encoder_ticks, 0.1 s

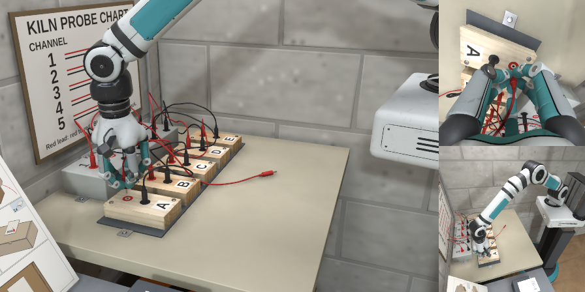R joints -30 54 76 -5 52 55, 615 307 76, 0 -8 -100, 93 -37 3, 5, tips 0 -11 144, 14 -5 143, 5 11 144, -5 7 143, -8 -3 143. Torso joints 767. Base. Camera 34 858 468, 50 -78 -38, -84 -54 0
1703,2661,2918,1994,2638,2675,5,0,-11,144,14,-5,143,5,11,144,-5,7,143,-8,-3,143,767,0,0,2048

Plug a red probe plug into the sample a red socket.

1707,2659,2933,2008,2615,2663,5,0,5,134,-5,2,130,-7,-10,127,7,-11,128,13,4,127,767,0,0,2048
